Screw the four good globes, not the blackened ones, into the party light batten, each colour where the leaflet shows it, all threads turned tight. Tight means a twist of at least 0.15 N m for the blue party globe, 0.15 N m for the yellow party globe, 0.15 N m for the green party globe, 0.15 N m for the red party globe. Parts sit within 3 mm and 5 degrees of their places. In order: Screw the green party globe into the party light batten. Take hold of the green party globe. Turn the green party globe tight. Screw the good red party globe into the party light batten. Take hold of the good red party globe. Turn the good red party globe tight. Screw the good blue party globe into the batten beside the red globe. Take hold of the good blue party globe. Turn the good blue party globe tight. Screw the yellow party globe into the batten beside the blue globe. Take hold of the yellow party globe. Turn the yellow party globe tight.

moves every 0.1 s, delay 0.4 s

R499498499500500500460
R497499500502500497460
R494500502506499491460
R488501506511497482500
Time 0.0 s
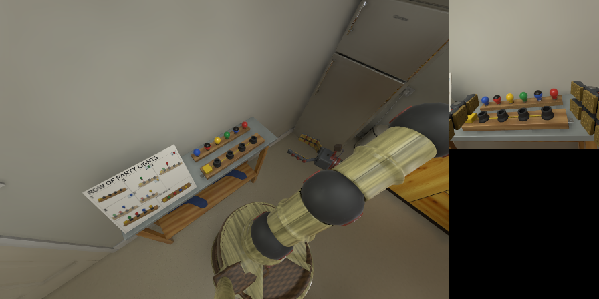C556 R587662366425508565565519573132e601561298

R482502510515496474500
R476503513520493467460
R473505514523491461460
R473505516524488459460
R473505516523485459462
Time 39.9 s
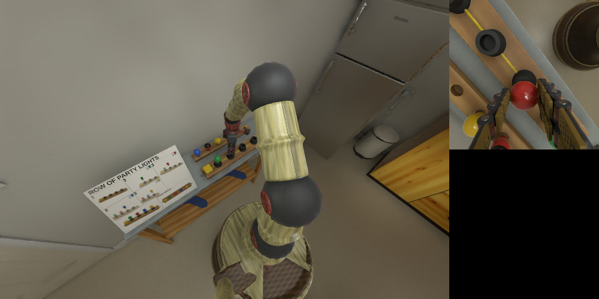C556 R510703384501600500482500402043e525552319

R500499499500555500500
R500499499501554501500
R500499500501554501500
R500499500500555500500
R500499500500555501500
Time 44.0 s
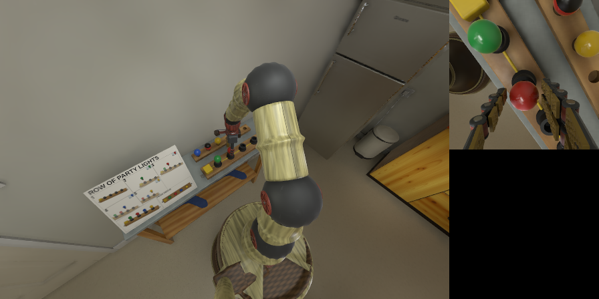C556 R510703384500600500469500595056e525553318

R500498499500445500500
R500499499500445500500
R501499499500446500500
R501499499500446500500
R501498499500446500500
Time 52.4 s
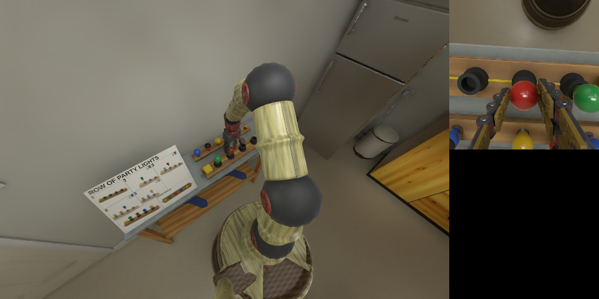C556 R511704384500600500426500433043e525553319

R500499499500520500500
R500499499500535500500
R500499499500547500500
R500499499500554500500
R500499499501556500500
R500499499501557500500
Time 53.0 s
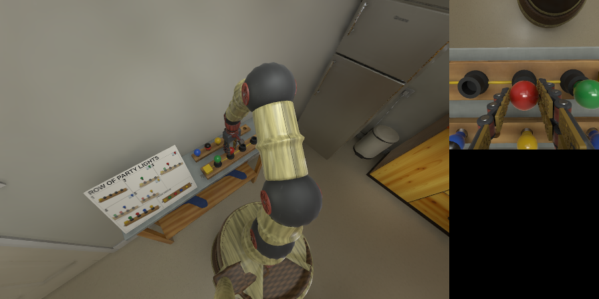C556 R510704384500600500418500443043e525553319

R500499499501557501500
R500499499500556501500
R500499499500556501500
R500499499501557501500
R500499499501557501500
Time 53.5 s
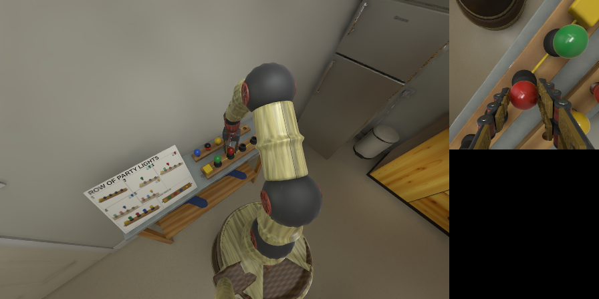C556 R510704384501600500409500542043e525553319

R500499500501556501500
R500499500501556500500
R500499500501553500500
R501499499501546500500
R501499499501538500500
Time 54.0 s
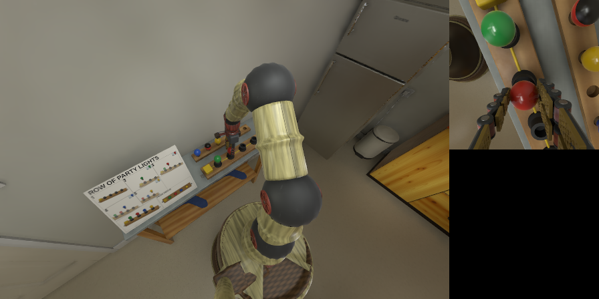C556 R510704384500600500477500597043e525553319

R501499499501530500500
R501499499501524500500
R501499499501519500500
R501499499500515500500
R501499499500512500500
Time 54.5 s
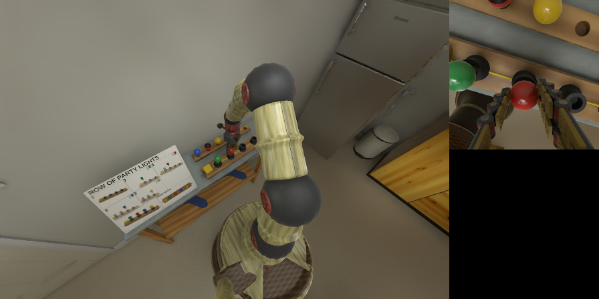C556 R510704384500600500560500580043e525553319

R501499499500508500500
hold
hold
R501499499500501500522
hold
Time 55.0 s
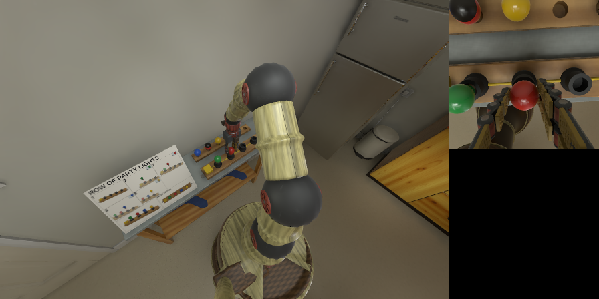C556 R511704384500600500583500555043e525553319

hold
hold
hold
R500498500
hold
hold
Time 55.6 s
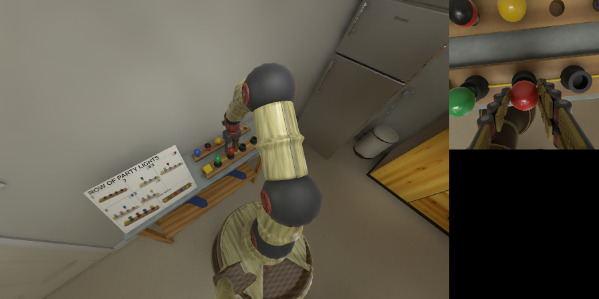C556 R511704384500600500584500554046e525553319

hold
hold
R500495499501493500500
R500490499501484500500
R500483498500472499500
R500479498500462499500
